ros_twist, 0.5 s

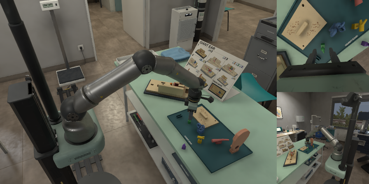R 651 -94 77, 0 0 -100, -67 -75 0, 43. Base. Camera 48 -720 920, 31 71 -63, 91 -42 -2

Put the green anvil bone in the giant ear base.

twist: {linear: {x: -0.002, y: -0.001, z: -0.080}, angular: {x: 0.00, y: 0.00, z: 0.00}}
gripper: {position: 0.043}
cmd_vel: {linear: {x: 0.000, y: 0.000}, angular: {z: 0.000}}
